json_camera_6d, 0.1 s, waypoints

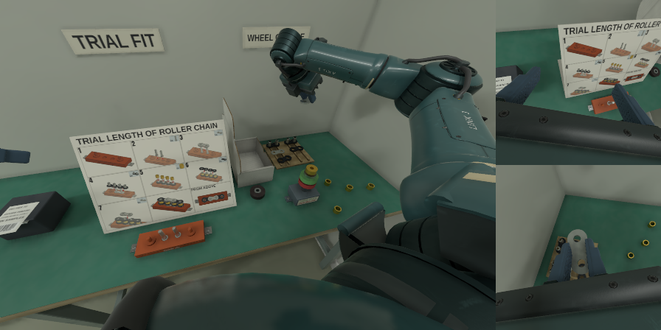R 206 -229 560, 55 23 80, 63 51 -58, 22. L -445 -20 284, 11 6 99, 99 10 -12, 110. Base. Head -29 42. Camera 509, 0 -74 -67
{"right": {"position": [0.206, -0.229, 0.560], "rotation": [0.545, -0.827, -0.141, 0.631, 0.515, -0.580], "gripper": 0.022}, "left": {"position": [-0.445, -0.020, 0.284], "rotation": [0.103, -0.994, 0.046, 0.988, 0.097, -0.117], "gripper": 0.110}, "base": [0.000, 0.000, 0.000], "head": [-0.498, 0.735]}

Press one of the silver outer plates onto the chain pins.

{"right": {"position": [0.175, -0.248, 0.516], "rotation": [0.452, -0.889, -0.073, 0.764, 0.428, -0.483], "gripper": 0.000}, "left": {"position": [-0.445, -0.020, 0.284], "rotation": [0.103, -0.994, 0.046, 0.988, 0.097, -0.117], "gripper": 0.110}, "base": [0.000, 0.000, 0.000], "head": [-0.483, 0.734]}
